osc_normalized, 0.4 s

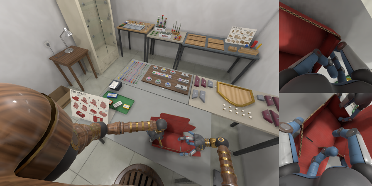R 493 -208 56, -10 82 -56, 99 13 0, 170, tips 0 -99 179, 45 0 179, 1 90 180, 25 0 114. L 447 30 36, -1 11 -99, -98 20 4, 49, tips 0 17 181, -27 1 101, 4 -51 177, -28 0 179. Base. Camera 103 26 1031, 60 23 -76, 36 -93 0

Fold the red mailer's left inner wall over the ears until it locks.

[0.000, 0.000, 0.000, 0.000, 0.000, 0.000, -0.52, 0.000, 0.120, -0.008, 0.000, 0.000, 0.000, 0.004, 0.077, -0.006, 0.000, 0.000, 0.000, -0.001, 0.002, -0.003, 0.000, 0.000, 0.000, 0.52, 0.000, 0.000, 0.000, -0.004, -0.018, -0.028, 0.000, 0.000, 0.000, 0.000, 0.000, 0.000, 0.000, 0.000, 0.000]
